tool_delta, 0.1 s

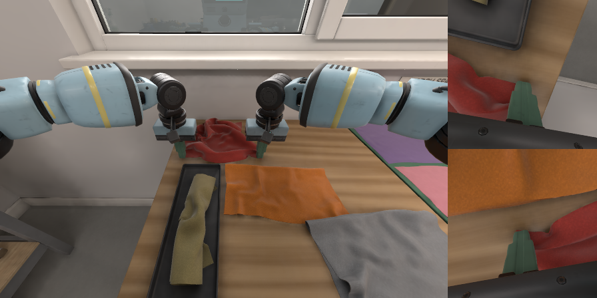R 119 353 368, -1 100 1, -100 -1 1, 0. L -138 353 369, -1 100 0, -100 -1 0, 0. Base. Head 0 42. Camera 1147, 0 67 74, 100 0 0

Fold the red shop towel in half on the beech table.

R499487502500500500500 L504501502500501500500 B500500500
